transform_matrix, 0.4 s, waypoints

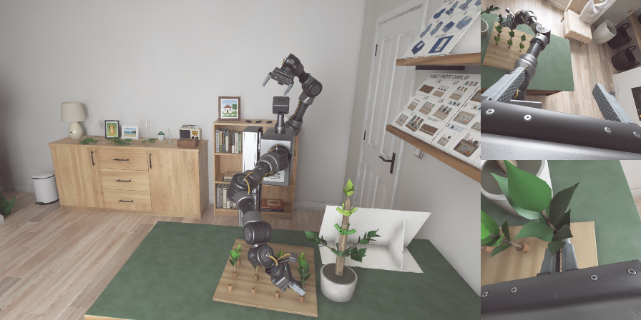R 231 -819 856, 71 14 -69, 20 -98 0, 5. L 30 -176 1532, -32 -74 -59, -93 13 35, 110. Base. Camera 211 -1751 1627, -21 93 -29, 97 23 1
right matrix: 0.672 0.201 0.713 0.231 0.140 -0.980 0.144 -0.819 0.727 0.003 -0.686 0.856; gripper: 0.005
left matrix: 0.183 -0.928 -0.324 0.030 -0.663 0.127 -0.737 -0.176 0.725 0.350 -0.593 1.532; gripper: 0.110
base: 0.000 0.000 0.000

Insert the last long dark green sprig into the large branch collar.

right matrix: 0.612 0.249 0.751 0.206 0.262 -0.959 0.105 -0.812 0.746 0.132 -0.652 0.916; gripper: 0.000
left matrix: 0.183 -0.928 -0.324 0.029 -0.663 0.127 -0.738 -0.176 0.726 0.350 -0.592 1.533
